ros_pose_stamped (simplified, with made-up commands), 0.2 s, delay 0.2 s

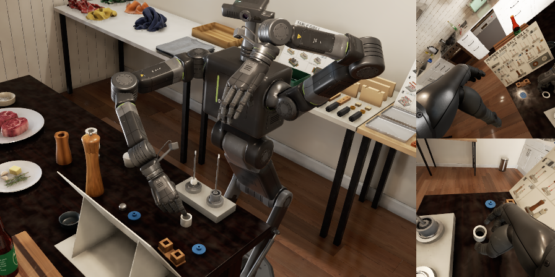R 418 112 64, -44 24 -87, 48 88 0, 30, tips 16 16 124, 15 78 125, 6 44 74, -10 40 66, -21 39 60. L 399 279 490, 0 0 -100, -100 0 0, 96, tips 15 12 123, 21 -106 124, 4 -106 125, -13 -107 122, -28 -104 102. Base. Camera 1270 932 1056, -65 -56 -52, -68 73 7
right_pose: {position: {x: 0.4184, y: 0.1124, z: 0.0636}, orientation: {x: -0.238, y: -0.937, z: -0.064, w: 0.249}}
right_gripper: {position: 0.0301}
right_thumb: {thumb_x: 0.0155, thumb_y: 0.0156, thumb_z: 0.1244}
right_index: {index_x: 0.0152, index_y: 0.0777, index_z: 0.1254}
right_middle: {middle_x: 0.0062, middle_y: 0.0436, middle_z: 0.0742}
right_ring: {ring_x: -0.0098, ring_y: 0.0404, ring_z: 0.0658}
right_little: {little_x: -0.0214, little_y: 0.0387, little_z: 0.0599}
left_pose: {position: {x: 0.3987, y: 0.2791, z: 0.4904}, orientation: {x: -0.708, y: 0.707, z: 0.000, w: 0.000}}
left_gripper: {position: 0.0960}
left_thumb: {thumb_x: 0.0150, thumb_y: 0.0120, thumb_z: 0.1231}
left_index: {index_x: 0.0211, index_y: -0.1057, index_z: 0.1242}
left_middle: {middle_x: 0.0040, middle_y: -0.1062, middle_z: 0.1253}
left_ring: {ring_x: -0.0126, ring_y: -0.1069, ring_z: 0.1215}
left_little: {little_x: -0.0282, little_y: -0.1044, little_z: 0.1022}
base: {forward: 0.0000, left: 0.0000, turn_left: 0.000}

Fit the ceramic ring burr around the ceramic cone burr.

right_pose: {position: {x: 0.4172, y: 0.1202, z: 0.0566}, orientation: {x: -0.238, y: -0.937, z: -0.064, w: 0.248}}
right_gripper: {position: 0.0303}
right_thumb: {thumb_x: 0.0156, thumb_y: 0.0157, thumb_z: 0.1244}
right_index: {index_x: 0.0152, index_y: 0.0778, index_z: 0.1254}
right_middle: {middle_x: 0.0062, middle_y: 0.0432, middle_z: 0.0737}
right_ring: {ring_x: -0.0099, ring_y: 0.0404, ring_z: 0.0658}
right_little: {little_x: -0.0212, little_y: 0.0386, little_z: 0.0599}
base: {forward: 0.0000, left: 0.0001, turn_left: 0.000}
